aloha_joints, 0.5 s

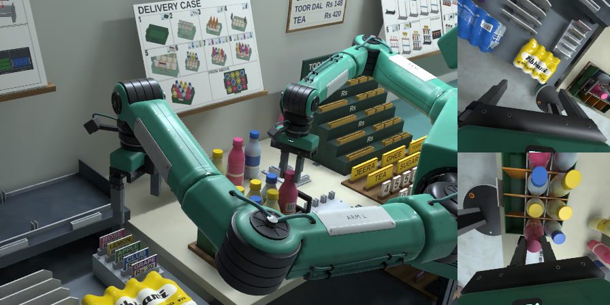R joints 102 32 -98 117 98 -83 -1, 477 -78 186, 0 0 -100, 100 -9 0, 29. L joints 106 60 -89 90 -82 105 -149, 601 421 308, 0 0 -100, 0 -100 0, 110. Torso joints 588. Base. Camera 30 1241 901, 39 -81 -43, -89 -46 7
[1.843, 1.046, -1.546, 1.562, -1.430, 1.830, -2.605, 1.00, 1.788, 0.555, -1.719, 2.041, 1.715, -1.455, -0.016, 0.26, 0.588, 0.000, 0.000, 0.000]

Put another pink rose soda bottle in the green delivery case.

[1.844, 1.046, -1.545, 1.562, -1.429, 1.831, -2.604, 1.00, 1.739, 0.550, -1.761, 2.045, 1.647, -1.410, -0.005, 0.01, 0.588, 0.000, 0.000, 0.000]
